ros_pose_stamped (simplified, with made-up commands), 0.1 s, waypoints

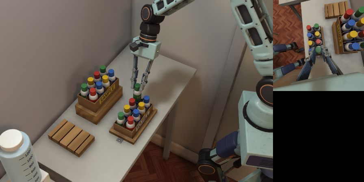R 486 -130 152, 10 41 -91, 97 -25 0, 22. Camera 373 817 1153, 8 -67 -74, -99 -15 3
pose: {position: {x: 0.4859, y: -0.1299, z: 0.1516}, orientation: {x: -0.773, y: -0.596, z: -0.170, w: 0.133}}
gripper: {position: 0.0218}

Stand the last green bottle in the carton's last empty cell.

pose: {position: {x: 0.4855, y: -0.1298, z: 0.1347}, orientation: {x: -0.775, y: -0.594, z: -0.171, w: 0.129}}
gripper: {position: 0.0165}
